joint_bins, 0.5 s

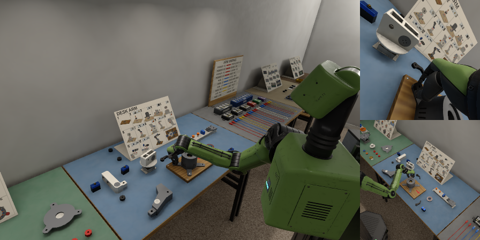R joints 13 34 94 -87 38, 497 -462 40, -16 -17 -97, 71 -71 0, 10, tips 15 29 124, 15 64 126, 7 45 63, -10 44 56. Torso joints 700. Base. Camera 323 517 826, 14 -88 -46, -98 -19 6

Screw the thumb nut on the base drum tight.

128 128 128 128 128 27 115 122 130 140 134 130 128 127 131 128 127 130 128 128 128 128
